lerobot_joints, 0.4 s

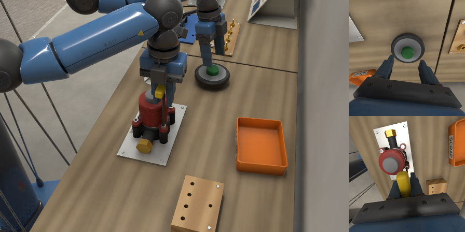R joints -41 23 83 0 -107 125, 449 109 158, -1 0 -100, 99 11 -1, 22. L joints 30 10 90 8 -91 -41, 489 412 94, 21 -5 -98, 21 98 0, 66. Torso joints 831. Base. Camera 692 -474 711, -25 67 -70, 93 36 2
{"right_j1.pos": -41.3, "right_j2.pos": 23.3, "right_j3.pos": 83.1, "right_j4.pos": 0.0, "right_j5.pos": -106.8, "right_j6.pos": 125.1, "right_grip.pos": 23, "left_j1.pos": 29.7, "left_j2.pos": 9.8, "left_j3.pos": 90.1, "left_j4.pos": 8.4, "left_j5.pos": -90.8, "left_j6.pos": -41.3, "left_grip.pos": 70, "t1.pos": 831.2, "forward.pos": 0.0, "left.pos": 0.0, "turn_left.pos": 0.0}

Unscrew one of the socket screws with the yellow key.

{"right_j1.pos": -41.3, "right_j2.pos": 23.3, "right_j3.pos": 81.7, "right_j4.pos": 0.0, "right_j5.pos": -105.3, "right_j6.pos": 125.1, "right_grip.pos": 0, "left_j1.pos": 29.7, "left_j2.pos": 9.9, "left_j3.pos": 89.9, "left_j4.pos": 8.4, "left_j5.pos": -90.7, "left_j6.pos": -41.3, "left_grip.pos": 70, "t1.pos": 831.1, "forward.pos": 0.0, "left.pos": 0.0, "turn_left.pos": 0.0}
